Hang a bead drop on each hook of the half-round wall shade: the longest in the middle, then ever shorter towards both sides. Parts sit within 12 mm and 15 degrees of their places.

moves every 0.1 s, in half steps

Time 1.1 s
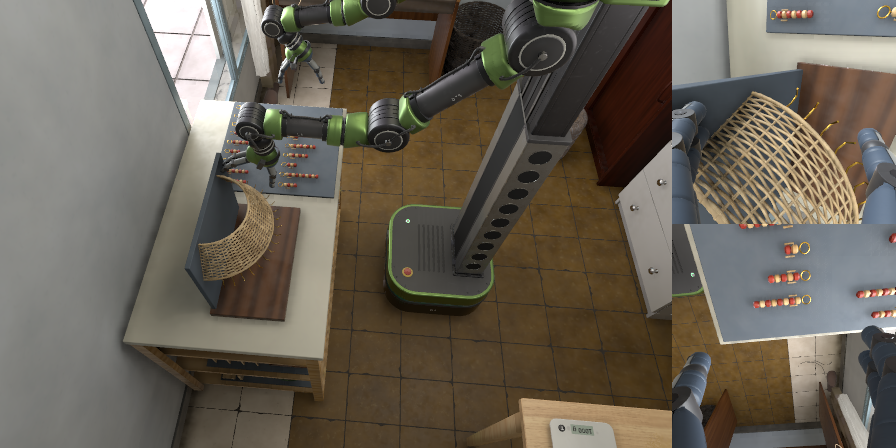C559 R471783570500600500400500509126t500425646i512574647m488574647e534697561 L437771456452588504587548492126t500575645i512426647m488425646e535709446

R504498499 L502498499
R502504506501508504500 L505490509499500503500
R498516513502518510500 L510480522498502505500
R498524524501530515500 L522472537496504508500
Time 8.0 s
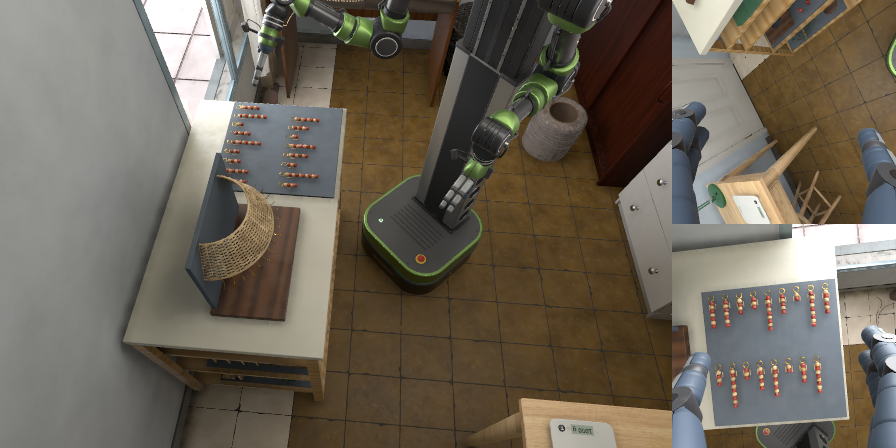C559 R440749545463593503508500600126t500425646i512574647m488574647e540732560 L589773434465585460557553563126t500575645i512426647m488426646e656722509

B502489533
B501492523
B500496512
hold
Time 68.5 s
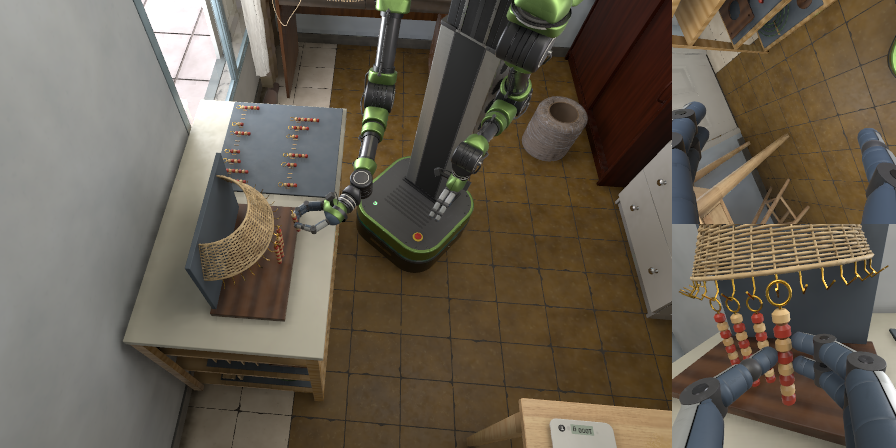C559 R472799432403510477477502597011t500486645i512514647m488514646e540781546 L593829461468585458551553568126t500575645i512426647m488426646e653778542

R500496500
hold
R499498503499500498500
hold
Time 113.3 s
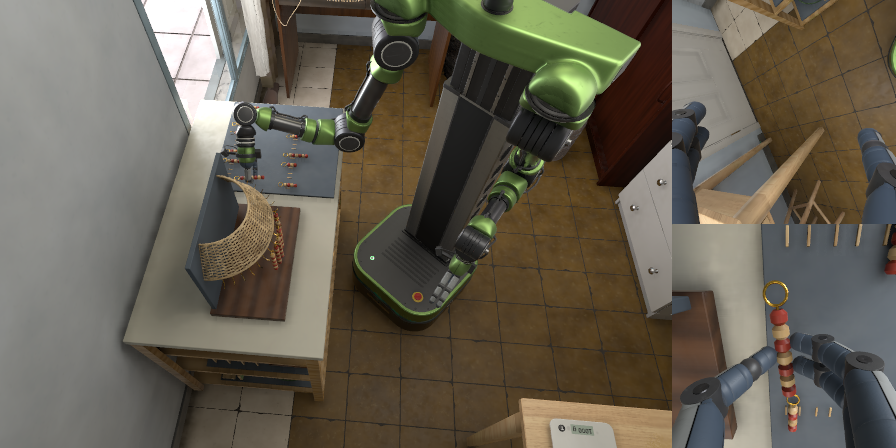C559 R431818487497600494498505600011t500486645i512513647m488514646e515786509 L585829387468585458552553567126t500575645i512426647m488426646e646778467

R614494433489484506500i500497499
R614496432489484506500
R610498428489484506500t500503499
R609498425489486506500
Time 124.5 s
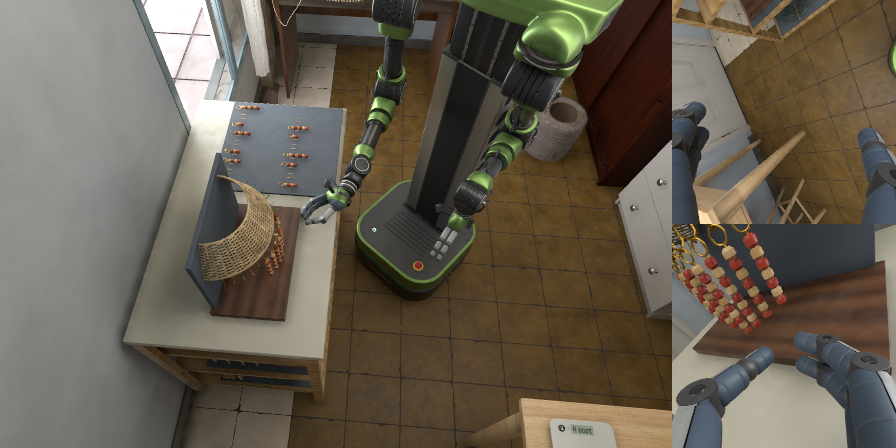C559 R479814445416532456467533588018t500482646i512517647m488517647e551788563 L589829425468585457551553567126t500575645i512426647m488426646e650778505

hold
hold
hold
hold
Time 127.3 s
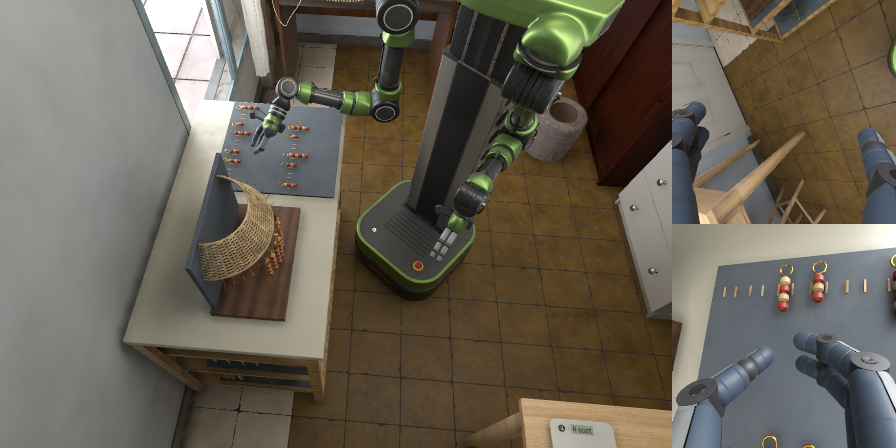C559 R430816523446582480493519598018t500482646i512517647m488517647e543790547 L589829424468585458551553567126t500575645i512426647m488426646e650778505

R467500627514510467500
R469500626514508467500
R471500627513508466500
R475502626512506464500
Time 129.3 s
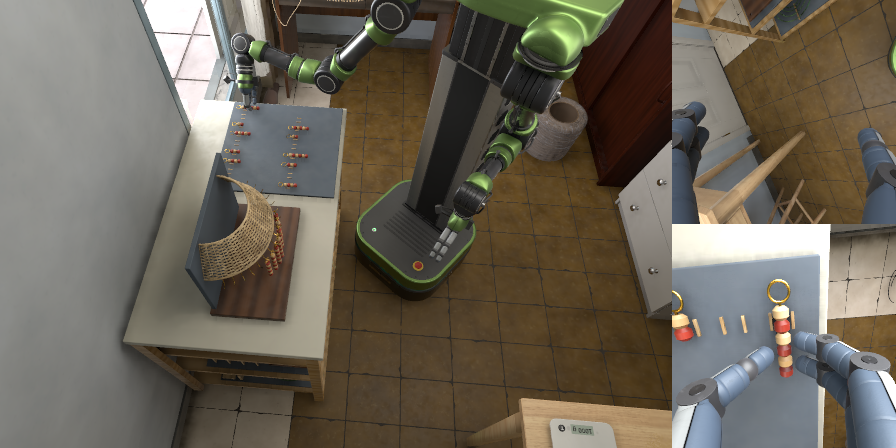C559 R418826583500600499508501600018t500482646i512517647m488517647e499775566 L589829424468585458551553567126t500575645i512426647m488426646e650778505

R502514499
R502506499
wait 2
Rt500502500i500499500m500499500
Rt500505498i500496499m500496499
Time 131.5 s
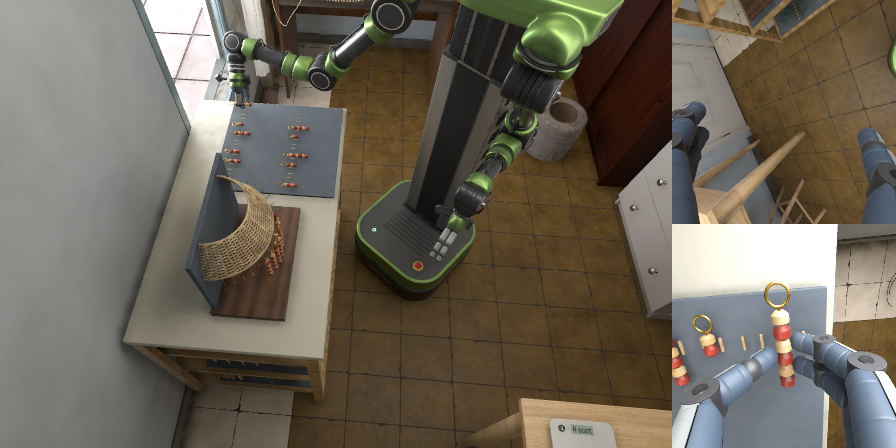C559 R411822581500600500508500600010t500486644i512514646m488514646e493772567 L589829424468585458551553567126t500575645i512426647m488426646e649778505

hold
R503494490498502505500
R501488478498502511500m500498499
R502482463496502518500t500502500
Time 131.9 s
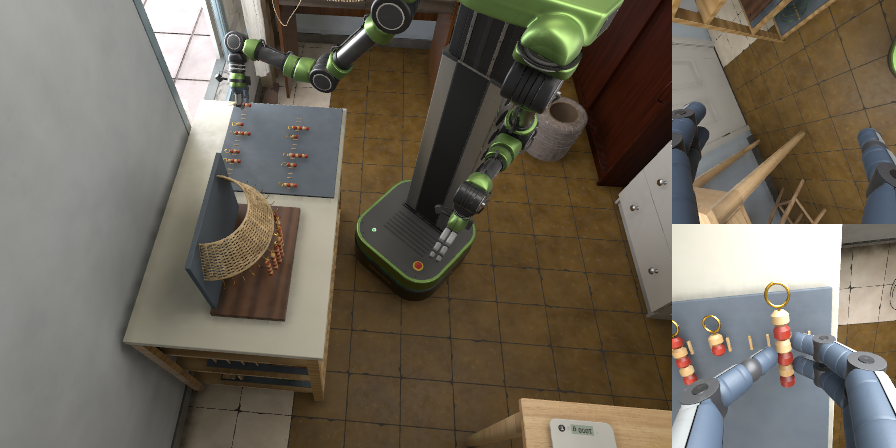C559 R411821578496600499509502600010t500486644i512514646m488514646e495773566 L589829424468585458551553567126t500575645i512426647m488426646e649778505

R502478453494502524500i500498500m500499500
R505478443491502527500
R506480434490502531500
R507484425491504535500m500497499
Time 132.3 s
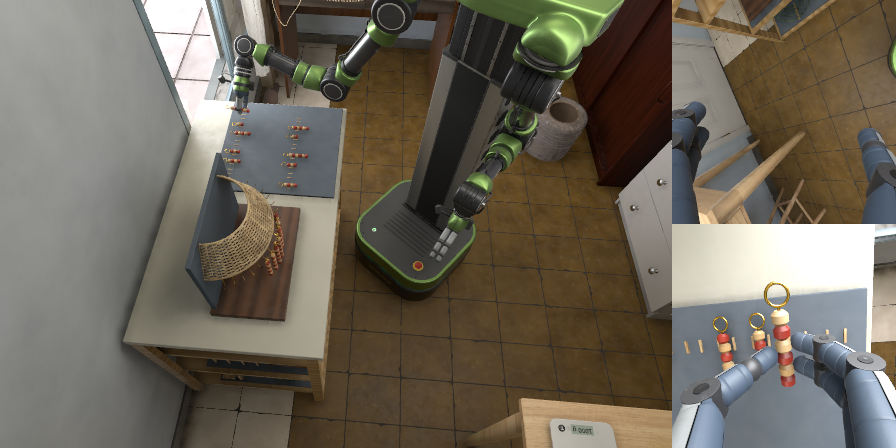C559 R411818567478597494509509599011t500486645i512514647m488515647e504779561 L589829424468585458551553567126t500575645i512426647m488426646e650778505

R511486419490504538500
R513488412491504539500
R516490407489504540500
R519494404490506542500m500498500
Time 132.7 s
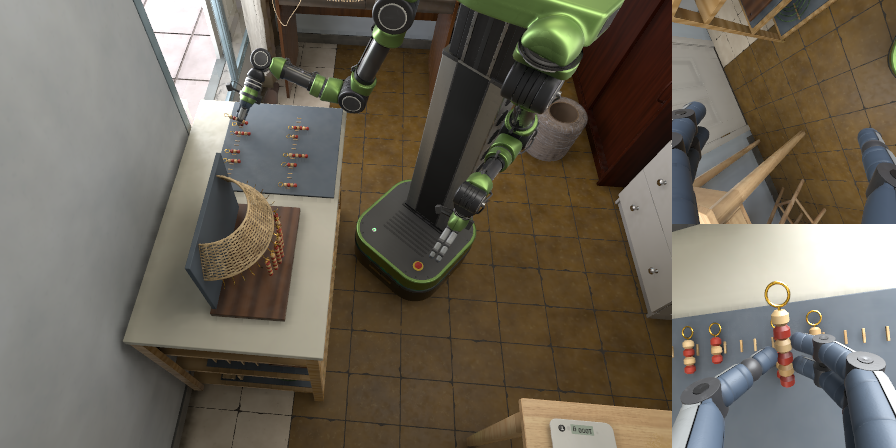C559 R413816551455589489509517598011t500486645i512514647m488514646e519786554 L589829424468585458551553567126t500575645i512426647m488426646e650778504

R524496402490506542500
R527496399490506542500
R529496396491506541500
R530496396491506541500
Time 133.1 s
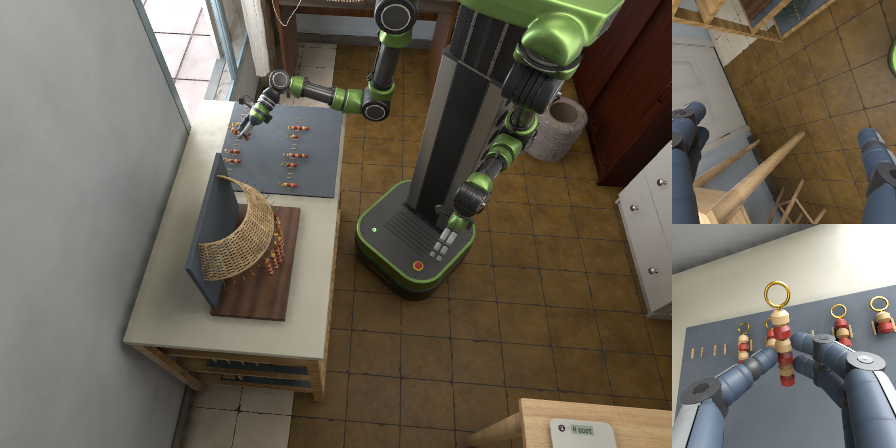C559 R417815532434574487508525597011t500486645i512514647m488514647e538789548 L589829424468585458551553567126t500575645i512426647m488426646e650778504

R533498397493506541500
R536498400495508540500
R538498404496508537500
R541498407498508535500
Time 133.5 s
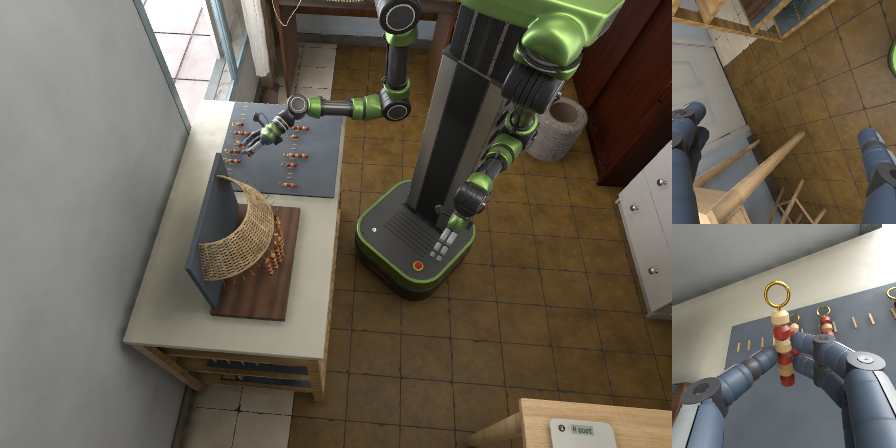C559 R423814514417555489506529596011t500486645i512514647m488514647e554789547 L589829424468585458551553567126t500575645i512426647m488426646e650778504

R541500409499508532500
R544500414501508532500
R543500419502510529500
R543496425503512526500
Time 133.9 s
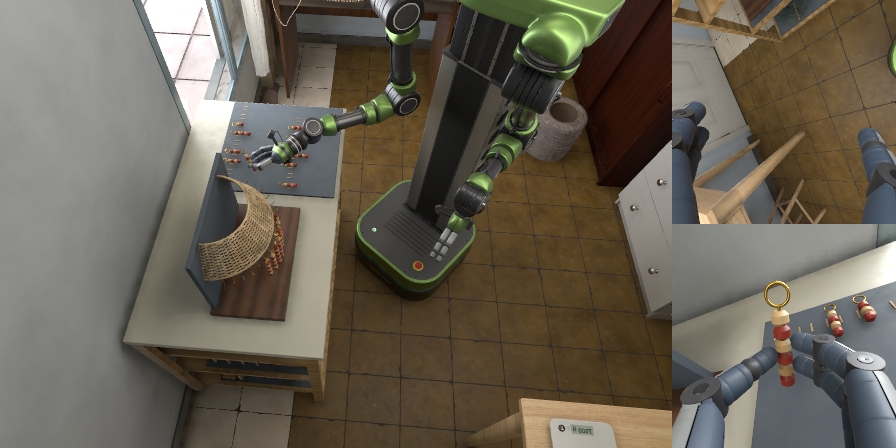C559 R429814500409540493506529595011t500486645i512514647m488514647e561788553 L589829424468585458551553567126t500575645i512426647m488426646e650778504

R544496427506512523500
R545496431507514521500
R546496432507514521500
R550494433509516518500
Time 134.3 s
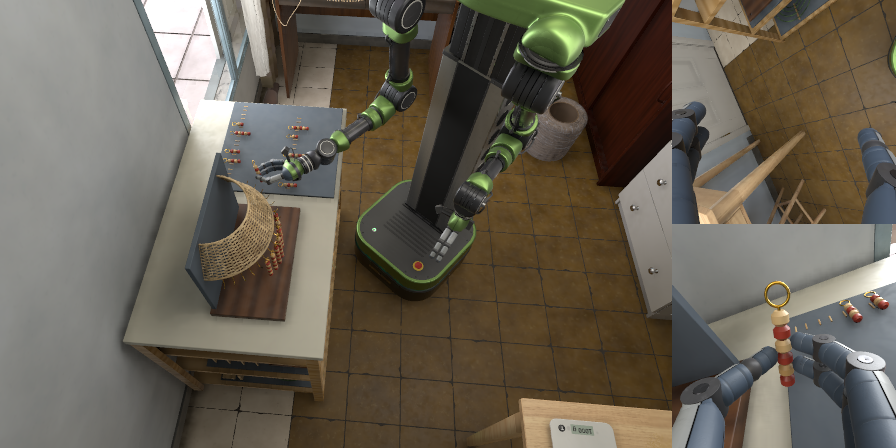C559 R438813486403526504511526596011t500486645i512514647m488514647e558788558 L589829424468585458551553567126t500575645i512426647m488426646e650778505

R552492432509516518500
R558494430509518514500
R561492427509522512500
R568490422510524509500
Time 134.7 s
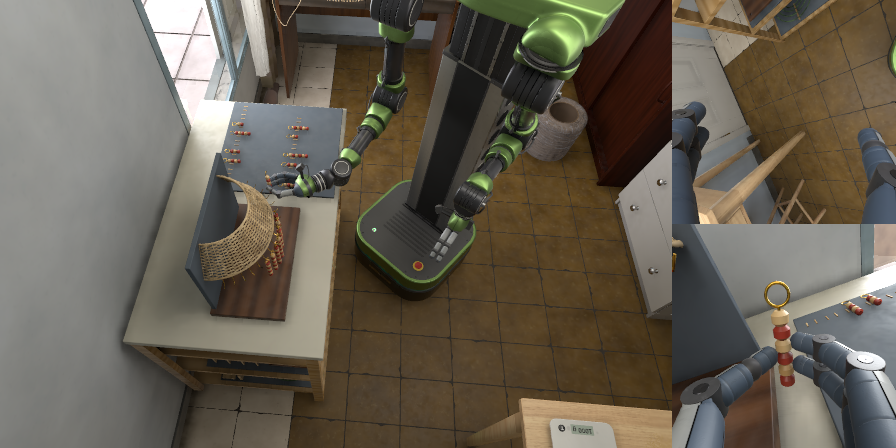C559 R449812473403516517520522595011t500486645i512514647m488514647e550789555 L589829424468585458551553567126t500575645i512426647m488426646e650778505

R571488419512526509500
R573484414512528504500
R572482410511530502500
R567478408511530500500
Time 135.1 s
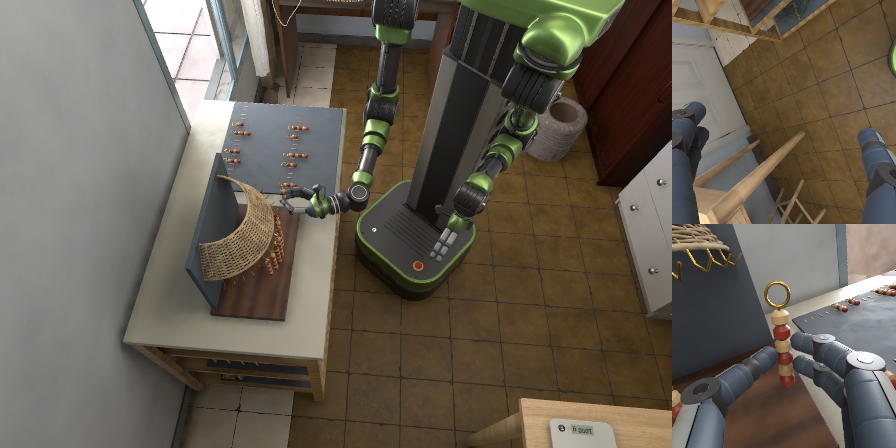C559 R462809458407511535536516592011t500486645i512514647m488514647e542789539 L589829424468585458551553568126t500575645i512426647m488426646e650778504

R560476406512530498500
R552472407511530496500
R542470410509528497500
R535470419509526495500
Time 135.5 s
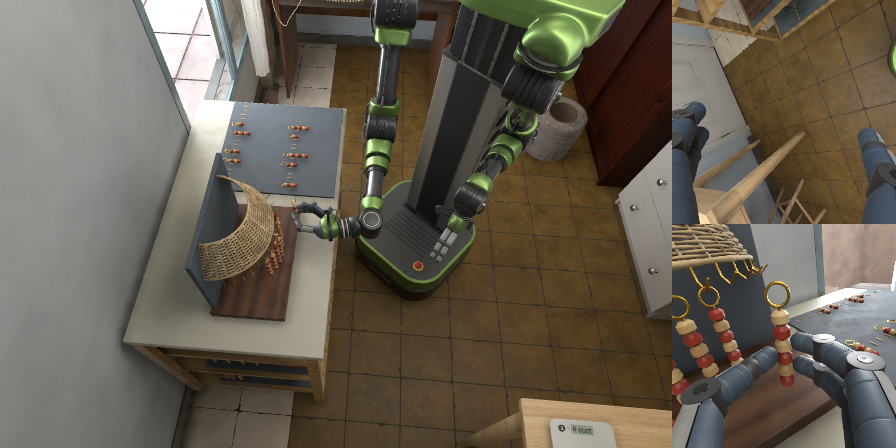C559 R471804441415509552552509585011t500486645i512514647m488514647e540784514 L589829424468585458551553568126t500575645i512426647m488426646e650778504

R527472428509524495500
R521474441506520494500
R516478456504514494500
R508484476
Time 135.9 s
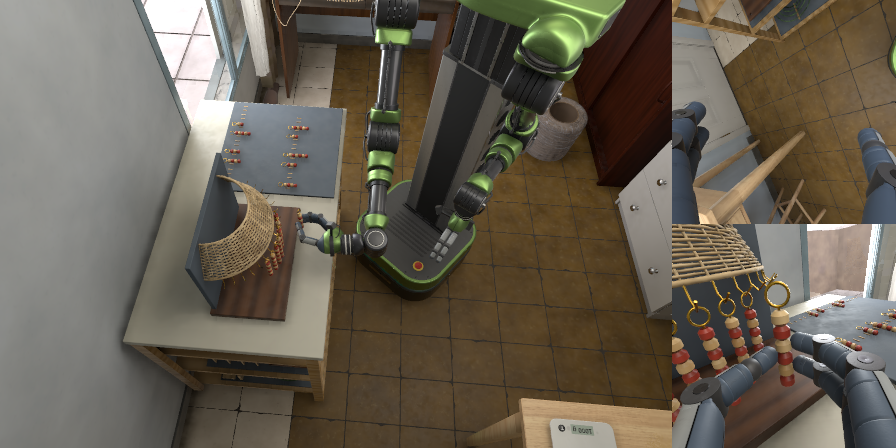C559 R475800432421509561562504579011t500486645i512514647m488514647e539774494 L589829424468585458551553568126t500575645i512426647m488426646e650778505

hold
hold
hold
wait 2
R499500503
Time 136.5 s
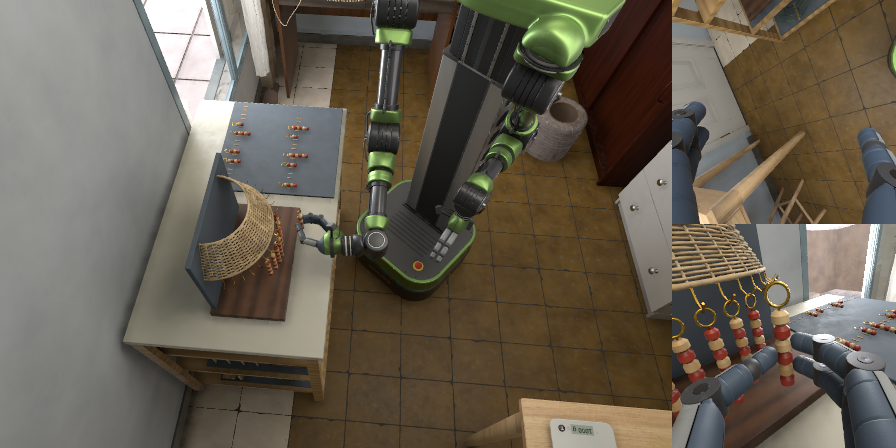C559 R476800430422510562562503578011t500486645i512514647m488514647e539772493 L589829424468585458551553568126t500575645i512426647m488426646e650778505

R499500503500502500500
hold
hold
hold
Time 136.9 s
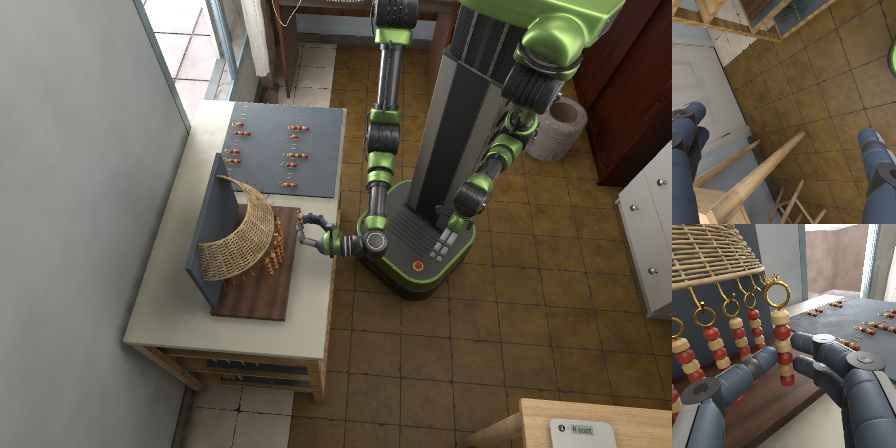C559 R475800430423509563563503578011t500486645i512514647m488514647e539772492 L589829424468585458551553568126t500575645i512426647m488426646e650778505

B501501500
B506505500
R501500502 B515513500
B526522500
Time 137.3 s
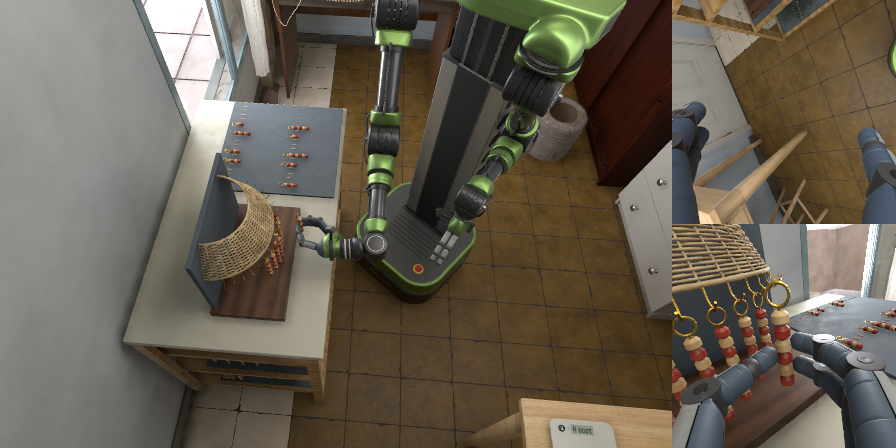C559 R475799426423510562563503578011t500486645i512514647m488514647e538772488 L589829419468585457551553567126t500575645i512426647m488426646e649778501

B536530501
B542536501
B545538501
B544537501
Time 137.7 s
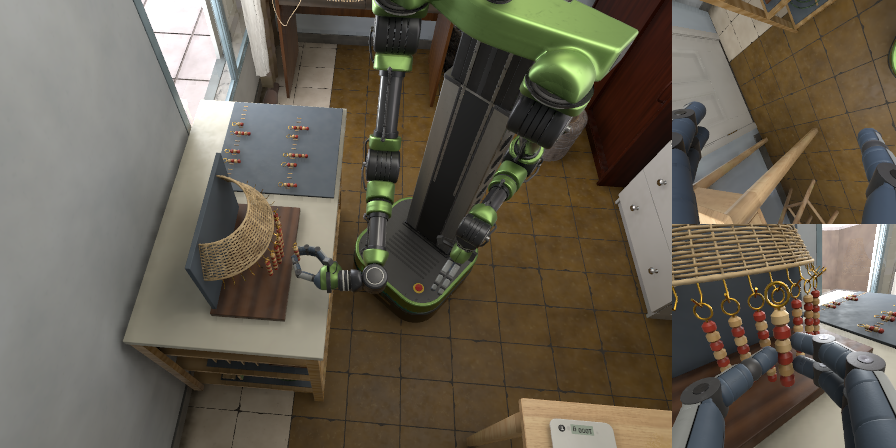C559 R473800399422509562563503578011t500486645i512514647m488514647e537772465 L587830393468585458551553568126t500575645i512426647m488426646e647778478

B540534501
B533528500
B525521500
B515512500
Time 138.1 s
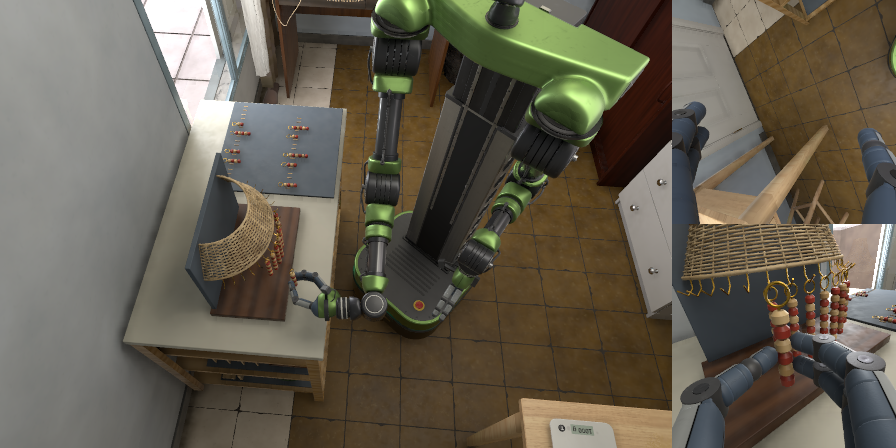C559 R472800382422509562563503578011t500486645i512514647m488514647e535772446 L586830376468585458551553568126t500575645i512426647m488426646e646778459

hold
hold
hold
hold
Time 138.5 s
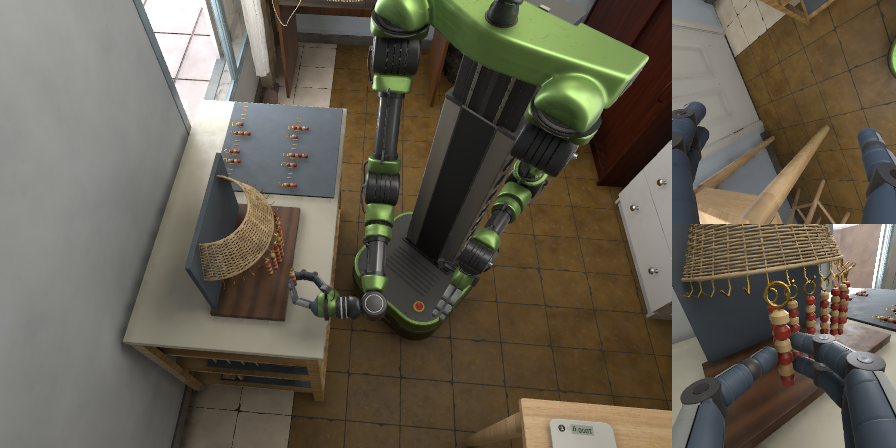C559 R472799383422510562563503578011t500486645i512514647m488514647e535772444 L586829377468585458551553568126t500575645i512426647m488426646e646778457

hold
hold
hold
hold
